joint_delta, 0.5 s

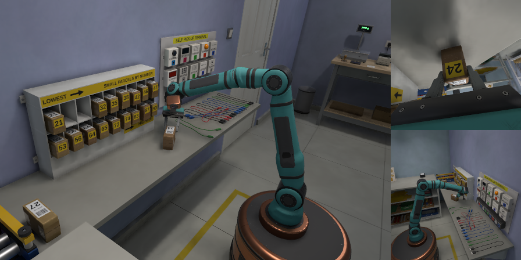R joints 15 15 99 40 89 -123, 730 -33 65, -11 70 -70, -99 -15 0, 51. Base. Camera 387 1201 728, 15 -88 -46, -97 -21 9

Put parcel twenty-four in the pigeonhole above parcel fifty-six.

R490477488513492557497 B500500500
